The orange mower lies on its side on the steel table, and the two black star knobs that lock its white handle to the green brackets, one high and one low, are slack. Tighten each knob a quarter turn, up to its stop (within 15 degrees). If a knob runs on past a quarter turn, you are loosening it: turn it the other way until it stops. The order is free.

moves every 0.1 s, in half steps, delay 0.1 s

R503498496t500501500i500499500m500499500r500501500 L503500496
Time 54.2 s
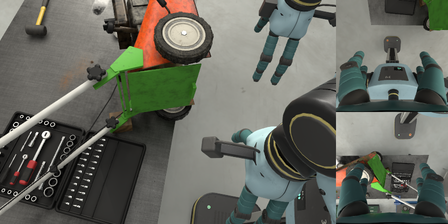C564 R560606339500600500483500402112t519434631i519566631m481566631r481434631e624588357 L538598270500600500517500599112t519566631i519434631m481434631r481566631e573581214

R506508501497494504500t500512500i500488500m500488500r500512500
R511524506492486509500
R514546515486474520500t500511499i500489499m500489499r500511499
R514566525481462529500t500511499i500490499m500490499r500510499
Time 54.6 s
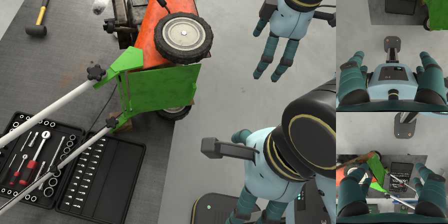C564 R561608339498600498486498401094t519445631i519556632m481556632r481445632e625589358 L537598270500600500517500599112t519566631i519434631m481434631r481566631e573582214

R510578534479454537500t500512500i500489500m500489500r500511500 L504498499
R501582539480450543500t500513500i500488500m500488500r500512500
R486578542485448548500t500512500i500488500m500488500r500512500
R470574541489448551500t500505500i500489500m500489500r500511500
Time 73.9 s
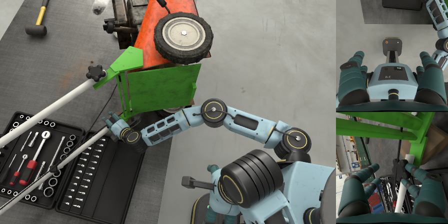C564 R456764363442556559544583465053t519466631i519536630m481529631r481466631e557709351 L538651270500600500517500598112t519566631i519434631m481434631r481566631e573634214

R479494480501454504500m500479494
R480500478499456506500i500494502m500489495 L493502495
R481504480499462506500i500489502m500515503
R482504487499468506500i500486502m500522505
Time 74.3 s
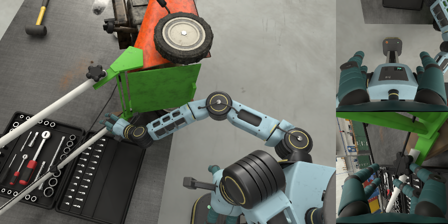C564 R455762360430556545551583476062t519466631i519544630m481510626r481466631e561707357 L538651270500600500517500599112t519566631i519434631m481434631r481566631e572634214

R483504493499472506500i500483502m500521504
R488504500499478506500i500480501m500513502
R489504504499482506500i500478501
Ri500476500
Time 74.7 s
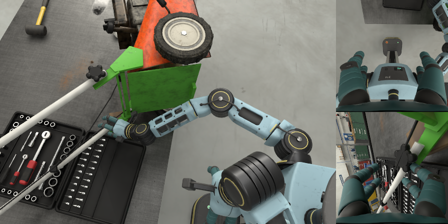C564 R454763358425556535553583482063t519466631i519545631m481532631r481466631e563707361 L538651269500600500517500599112t519566631i519434631m481434631r481566631e572634214

R487502506501492504500i500475500
Ri500473499
Ri500472498
Ri500470498
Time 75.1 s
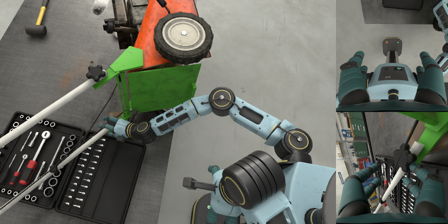C564 R454763357424557532554582483061t519466631i519543631m481534631r481466631e564706362 L538651270500600500517500599112t519566631i519434631m481434631r481566631e572634214

Ri500469497
Ri500467496
R493500505t500488500i500479500m500512500r500488500
R509500497503498507500t500479500i500488503m500521500r500479500
R524498488503502507500t500482500i500491503
R537494476503506507500i500493503
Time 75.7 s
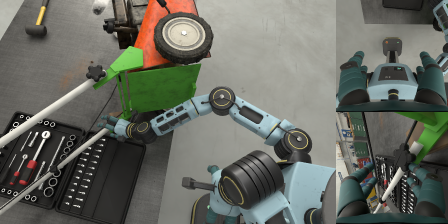C564 R455763357424556532554583483075t519451631i519542633m481547632r481453631e564706363 L538651270500600500517500599112t519566631i519434631m481434631r481566631e572634214

R546484459501510504500i500497502e512492514
R552466436502514502500i500507500e501484504
R553452418502518502500i500515497
R551446406502522500500i500515496
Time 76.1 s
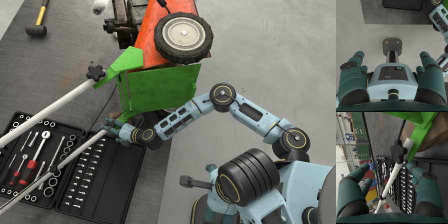C564 R462759350425554537551584480082t519446631i519543634m481554631r481446631e566705365 L538651270500600500517500599112t519566631i519434631m481434631r481566631e573634213

R547446409500522500500i500511497 L501500496
R539452416500520500500
R532460437500516500500
R522474457
